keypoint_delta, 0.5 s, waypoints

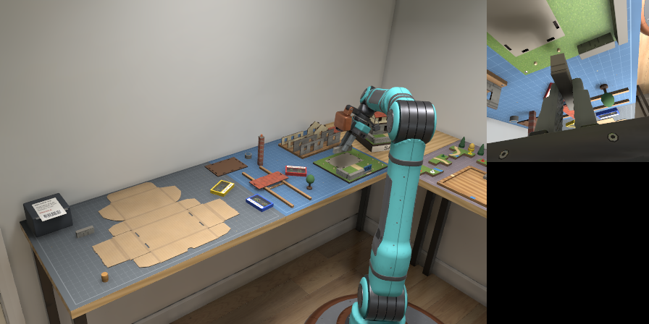R 427 834 1709, -46 86 -21, 43 1 -90, 13. Base. Camera 942, 1 47 88, 100 -3 0

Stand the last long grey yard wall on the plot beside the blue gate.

R643520530512500473516500487 B500500500
